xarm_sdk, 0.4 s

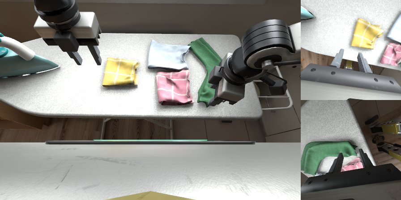R 294 -192 934, 6 0 -100, -96 28 -6, 48. L 360 169 1013, 0 0 -100, 0 -100 0, 43. Base. Head 0 66. Camera 100 0 1325, 41 0 -91, 0 -100 0
right.set_servo_cartesian([293.5, -192.4, 934.4, -176.6, 0.8, -106.5])
right.set_gripper_position(373)
left.set_servo_cartesian([359.6, 169.2, 1012.5, -179.8, 0.1, 0.1])
left.set_gripper_position(334)
base.move(0.0, 0.0, 0.0)
head.move(0.0, 65.9)

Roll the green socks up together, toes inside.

right.set_servo_cartesian([293.6, -192.2, 941.3, -179.8, -0.1, -114.6])
right.set_gripper_position(372)
left.set_servo_cartesian([359.4, 169.1, 1012.3, -179.8, 0.1, 0.1])
